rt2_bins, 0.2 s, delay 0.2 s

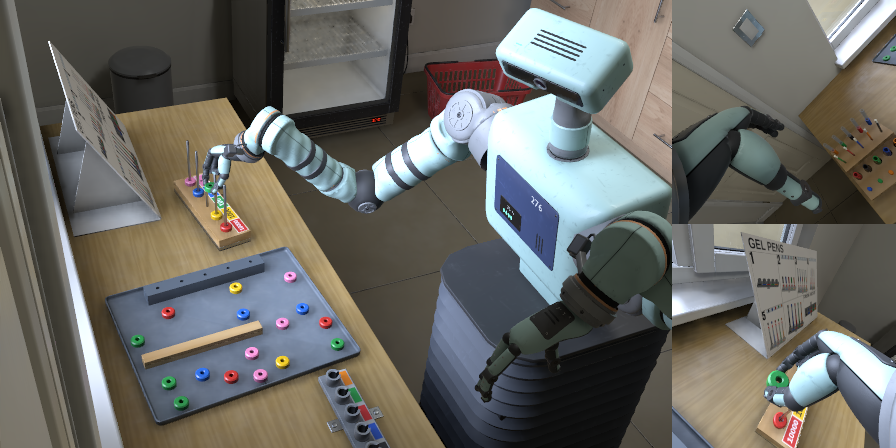R 551 -440 172, 41 10 -91, 22 -97 -1, 10, tips 13 23 104, 13 54 105, 5 37 53. L 404 390 425, 0 0 -100, -100 0 0, 81, tips 13 10 103, 18 -89 104, 3 -90 105. Base. Camera 889 870 1137, -34 -71 -62, -92 39 6

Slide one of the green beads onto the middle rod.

0 119 95 126 129 127 115 255 128 128 128 128 128 128 128 128 128 128 128 128 128 128 128 0 128 128 128 128 128 128 128 128 128 128 128 128
